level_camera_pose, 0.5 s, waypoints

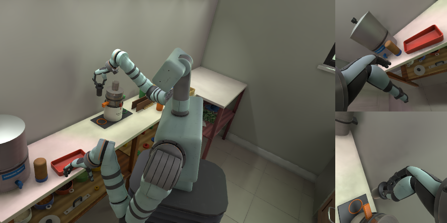R -270 616 1217, 0 100 0, -100 0 5, 15, tips 13 24 104, 18 52 105, 3 52 106. L -207 758 673, 0 100 0, 99 0 -15, 81, tips 13 10 103, 18 -89 104, 3 -89 105. Base. Camera 883, 10 50 86, 98 -19 0
R432654554500600500400500505015t500500500i500500500m500500500 L448689418500600500599500485081t500500500i500500500m500500500 B500500500

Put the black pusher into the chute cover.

R446636572500600500400500505000t501513496i499492497m500494498
